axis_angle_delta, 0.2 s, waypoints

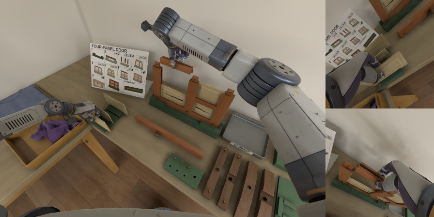R 695 -11 339, 1 0 -100, 87 -49 1, 18, tips 15 36 126, 21 69 128, 3 69 129, -10 41 66, -21 39 60. L 547 408 82, 7 -3 -100, -83 56 -8, 4, tips 15 -38 125, 19 -58 126, 4 -57 125, -10 -40 66, -22 -39 59. Base. Head 4 50. Camera 126 5 697, 64 5 -77, 7 -100 0

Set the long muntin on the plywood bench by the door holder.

right position: -3.0 0.6 -1.8; rotation: -0.29 0.95 -0.10 0.1; gripper: 0.4; thumb: 0.1 2.6 -1.0; index: 0.0 -1.2 -0.2; middle: 0.1 -1.3 -0.4; little: 0.0 0.0 0.0
left position: 0.0 0.0 -0.1; rotation: 0.13 0.99 -0.04 0.1; gripper: 0.0; thumb: 0.1 -3.0 -1.3; index: 0.1 1.4 -0.6; middle: 0.1 1.0 -0.5; ring: 0.0 0.0 -0.1; little: 0.0 0.0 0.0
base: 0.0 0.0 0.0
